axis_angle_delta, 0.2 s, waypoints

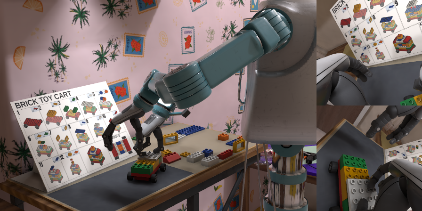R 431 159 67, 0 0 -100, 62 78 0, 16, tips 22 25 106, 21 67 108, 6 45 63. L 459 279 137, 0 0 -100, -94 -34 0, 74, tips 15 -2 125, 24 -91 125, 6 -91 125. Base. Camera -129 1506 585, 35 -91 -23, -93 -36 -2

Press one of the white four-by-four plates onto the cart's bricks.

right position: 0.0 -0.5 -2.3; rotation: -0.83 0.50 -0.24 2.1; gripper: 0.0; thumb: -0.2 1.9 -0.8; index: 0.0 -1.8 -0.9; middle: 0.0 0.0 0.0
left position: 0.1 0.1 -0.1; rotation: -0.34 0.94 -0.03 0.1; gripper: 7.5; thumb: 0.0 0.1 0.0; middle: 0.0 0.0 0.0
base: 0.0 0.0 0.0
